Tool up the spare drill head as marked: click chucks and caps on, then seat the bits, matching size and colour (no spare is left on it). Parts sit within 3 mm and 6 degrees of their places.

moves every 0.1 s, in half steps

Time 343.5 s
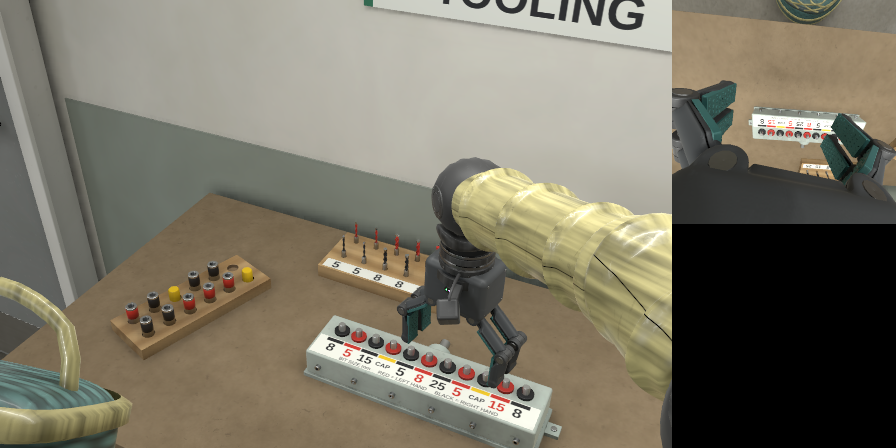C534 R534666424500600501423499564112e552572310

hold
R500496500
R500484500e500484500
R498468501e500466500
R498454501e500456500
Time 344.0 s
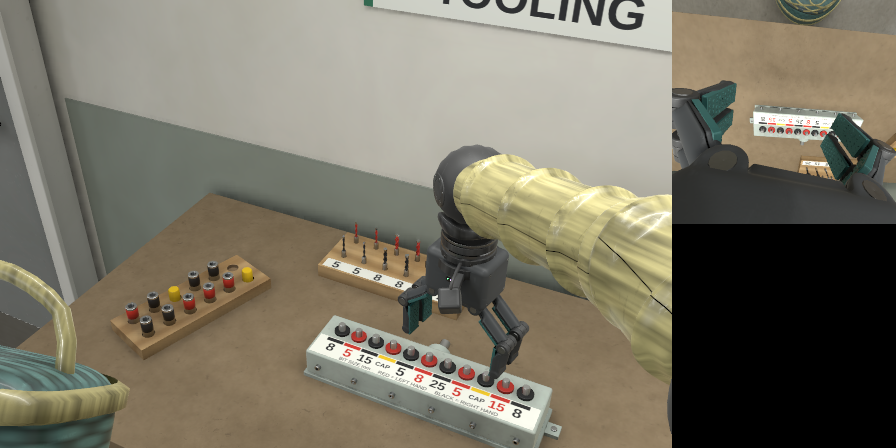C534 R534661424500600501423499564112e552568310

R497446499e497454497
R500450500e498456496
R500456500e500458500
R500462500e501460502
R500458500e500458500
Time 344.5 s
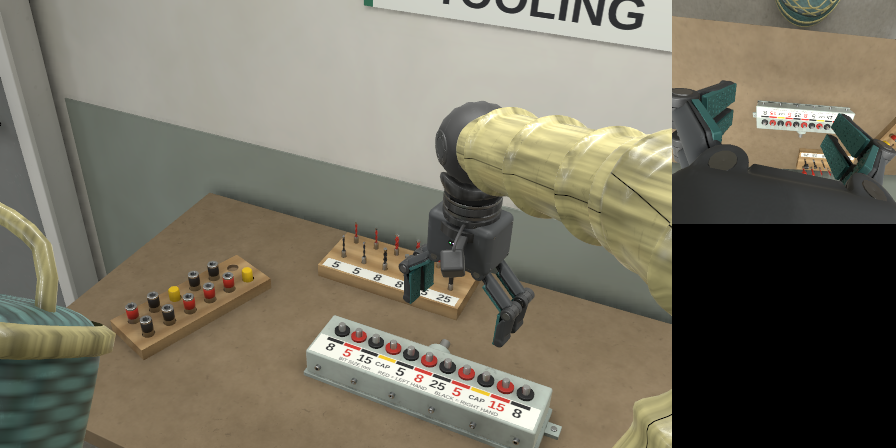C534 R534648424500600501423499564112e551557309

R500458500e500458500
R498460501e501458502
R498470501e503460503
R500486500e503476503
hold
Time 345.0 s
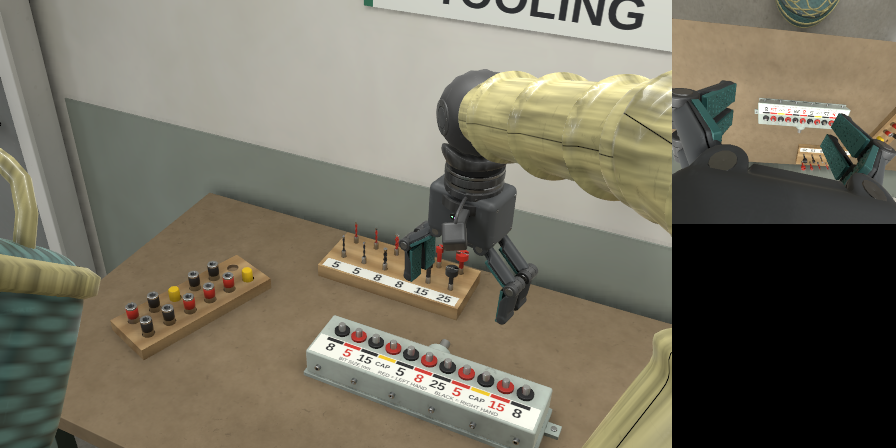C534 R534641424500600501423499564112e552547310

hold
hold
hold
hold
B501500505
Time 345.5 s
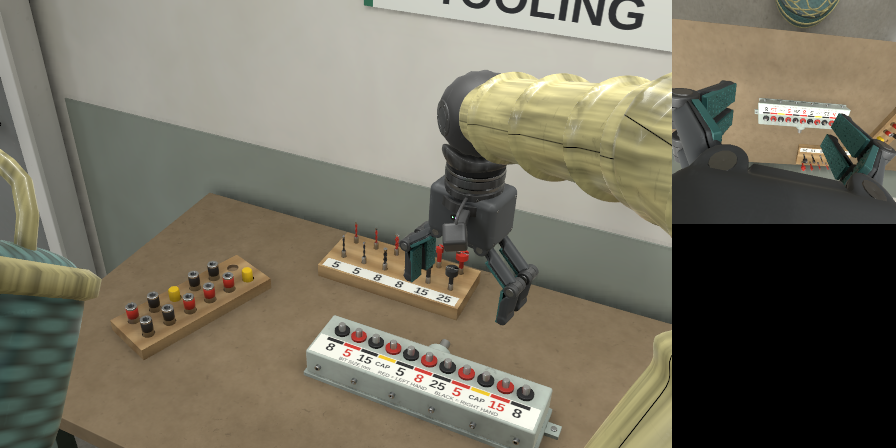C534 R534641424500600501423499564112e552547310

B502500514
B503500526
R495500504 B504500538
B505500549
B507500558
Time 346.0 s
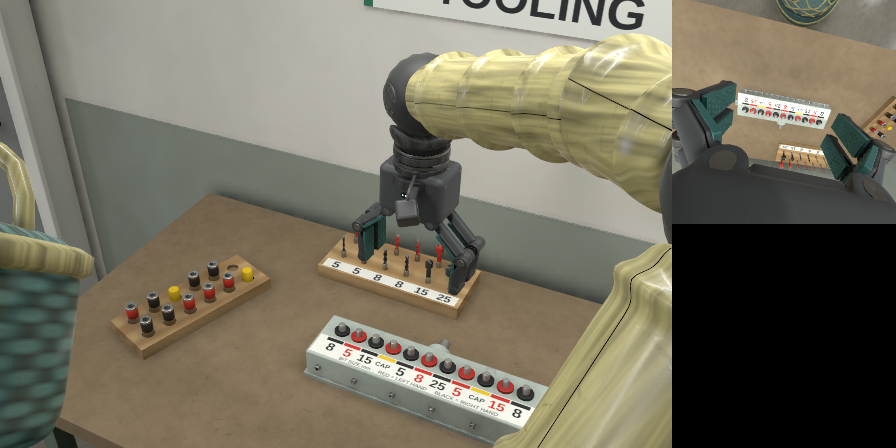C534 R518641438500600501415499553112e551547325

B508500565
R499500503 B508501572
R496500502 B509501576
B510501578
B509501578
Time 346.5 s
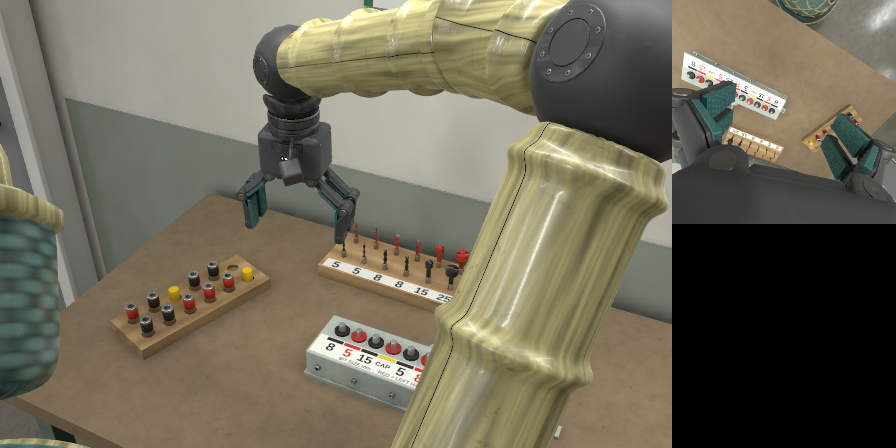C534 R479641461500600500404499528112e543547360

B509501577
B509501574
B508501568
B507501560
R501498497 B506500552
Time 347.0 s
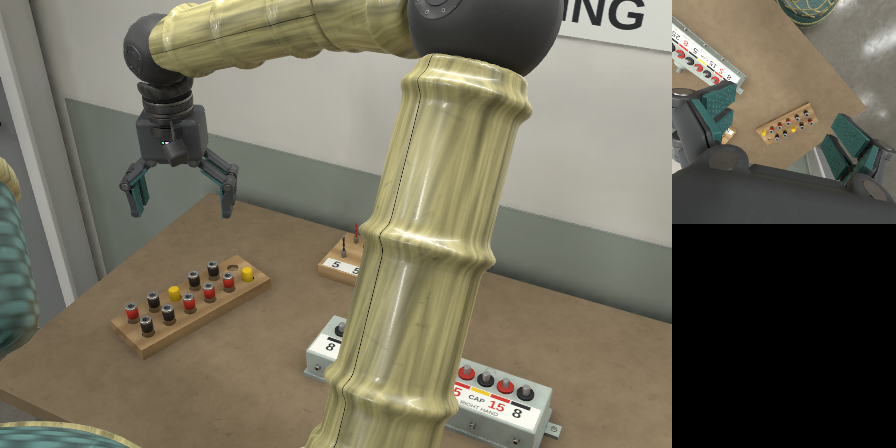C534 R443641471500600500400500505112e526547391

B505500542
R502498499 B504500533
R502500499 B503500521
R504500498
hold
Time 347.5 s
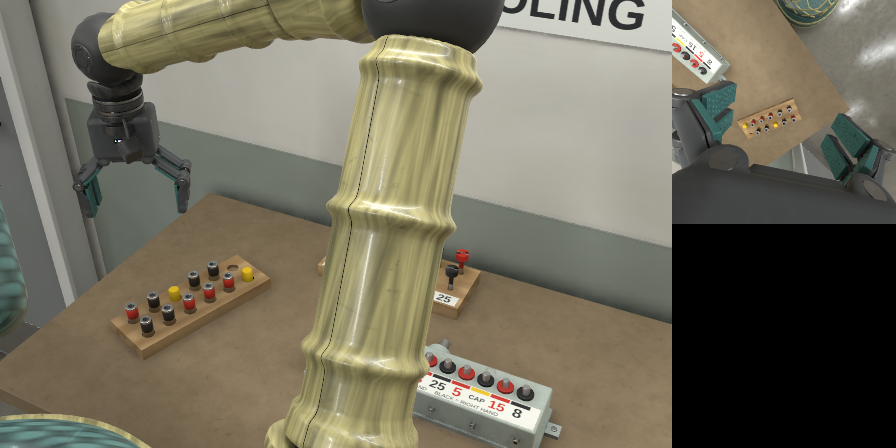C534 R427641473500600500400500494112e518547402

R504498498
hold
hold
hold
hold
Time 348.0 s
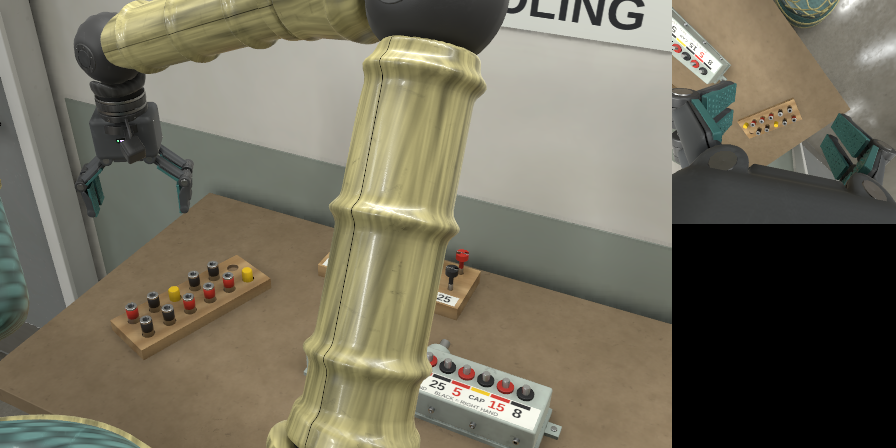C534 R427641473499600500400499495112e518547402

R500490500
R498484505499498498460
R495496513499492498460
R493520523500488500460
R490550537500482500460
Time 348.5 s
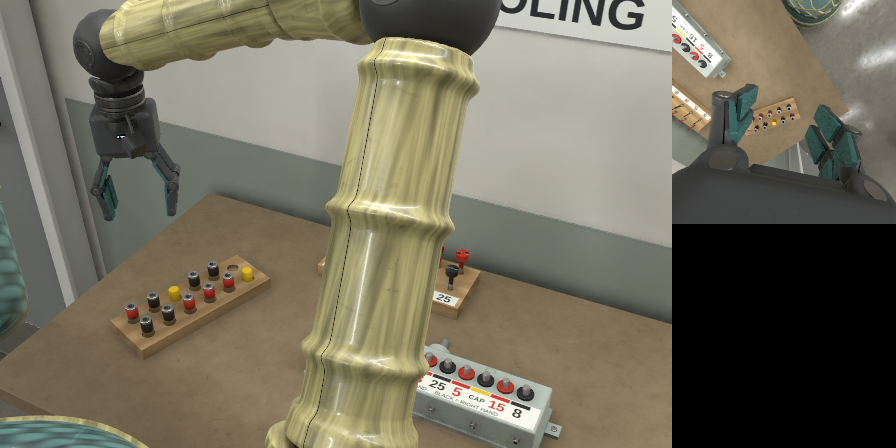C534 R426642477500600500401500488062e517548404

R488572547500476500460e488540562
R484586553500472500469e485550572
R485590555500472500500e483554571
R485590555500470500500e479556568
R482590554501470502500e480558565
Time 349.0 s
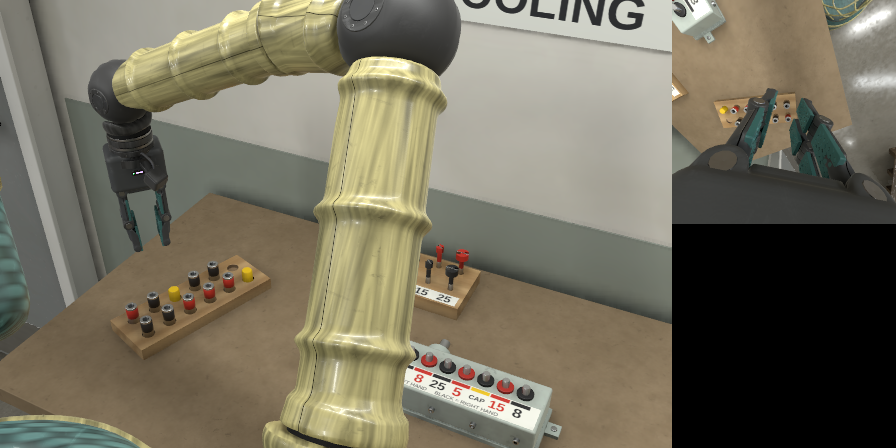C534 R423665491500600499407500463029e512561422

R483592556503470501500e480562565
R485592555503472501500e479564562
R485592555500472500500e476566561
R483590556501470502500e475568559
R483590556503470501500e477570553
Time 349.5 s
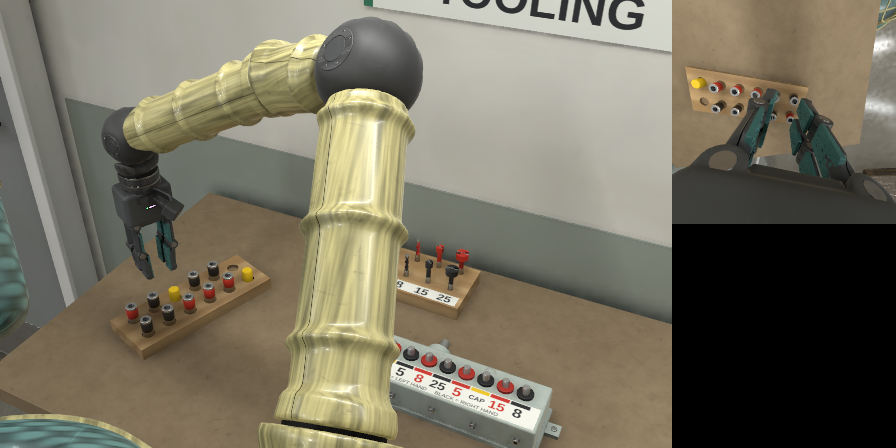C534 R418690506500600499421499439029e506579439

R486590554503472501500e476572550
R489584544502478499500e477566543
R490572533502484499500
R493554518503490501500
R497532508
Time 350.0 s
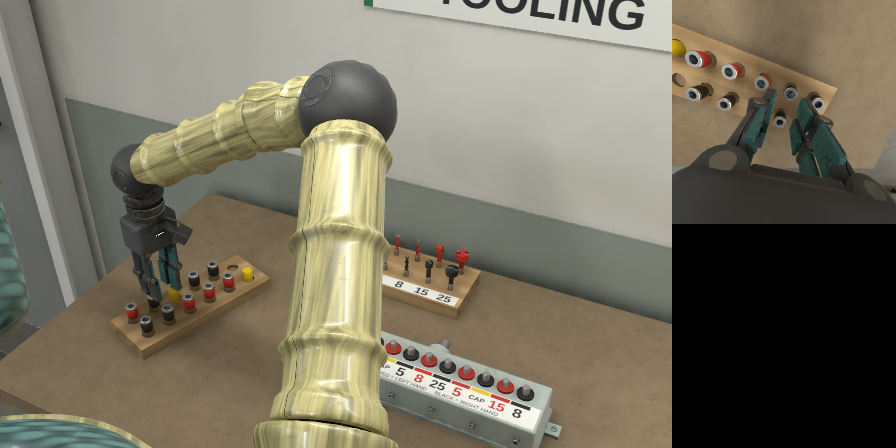C534 R416709515500600500431500427029e501595450

R500516500
hold
R499502498
hold
hold
hold
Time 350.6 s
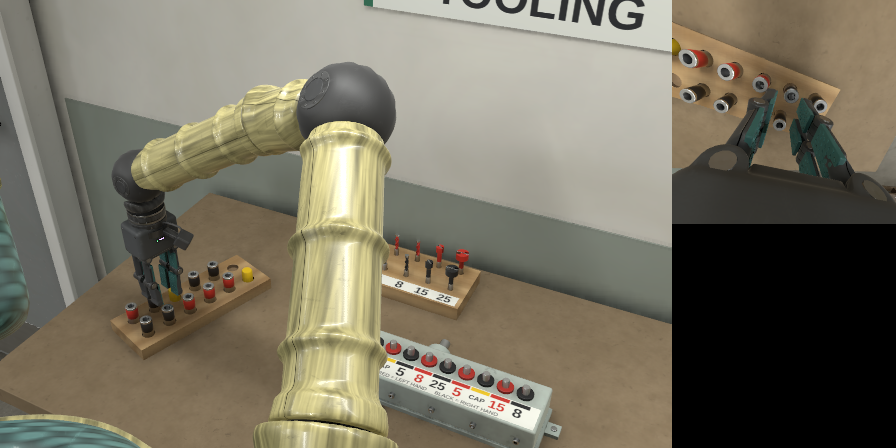C534 R416711515500600500431500427029e500596450

R499506494
R497518488
R498536490
R498548496e495526513
R499546498
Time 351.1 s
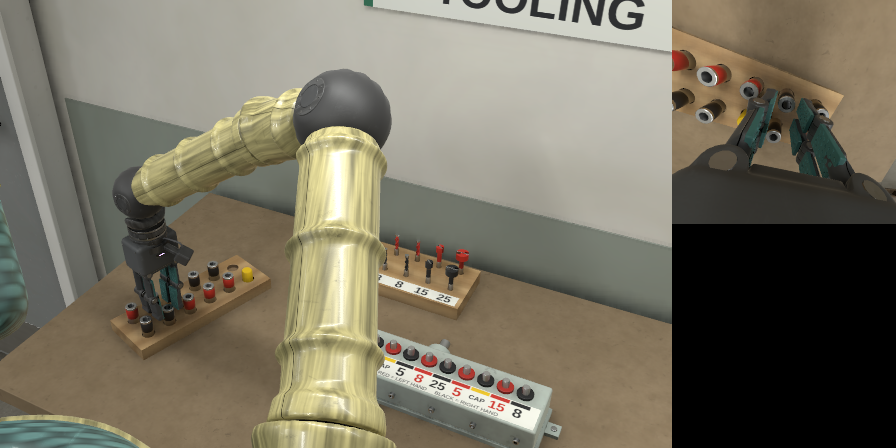C534 R415718513500600500431500427029e499599452

R500532500
R500516500
R499508498
hold
hold
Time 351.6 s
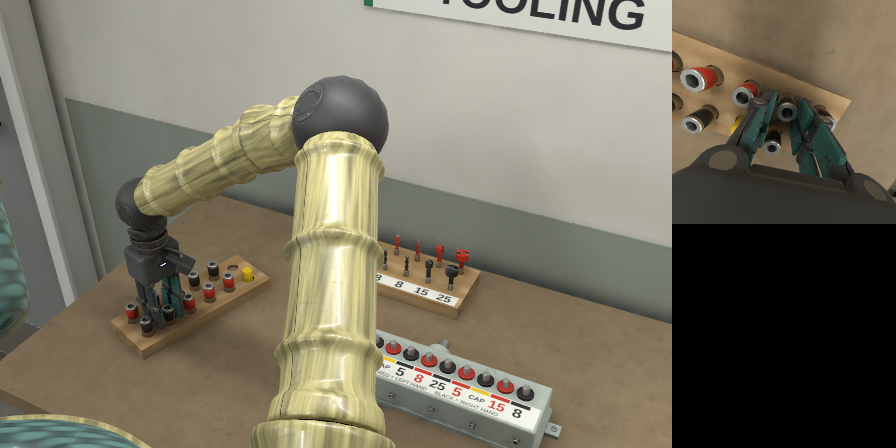C534 R416723513500600500431500427029e498601453

R500498500500500500471
hold
hold
hold
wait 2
R500488500
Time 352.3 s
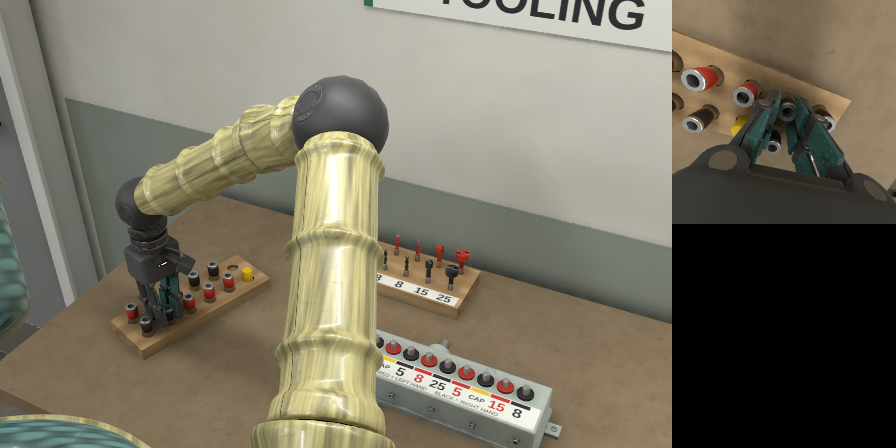C534 R416723513500600500431500427020e498601453

R500474500
R505448496
R514432492500498500500e526466480
R540436482e551464476
R569456472497496499500e569466472
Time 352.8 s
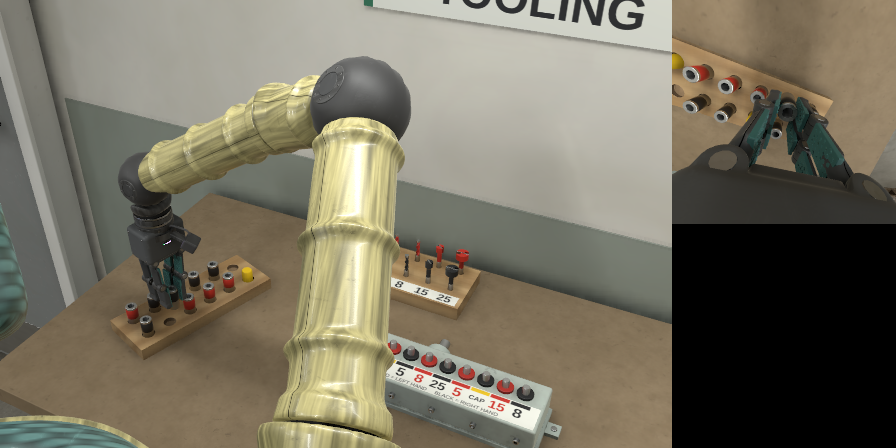C534 R422709511500600501432500427020e505594448

R590474467498496501500e582468469
R600486463498496501500e589474464
R602490460500494500500e592478460
R602490458499494498500e591482458
R602488458499494498500e590484456
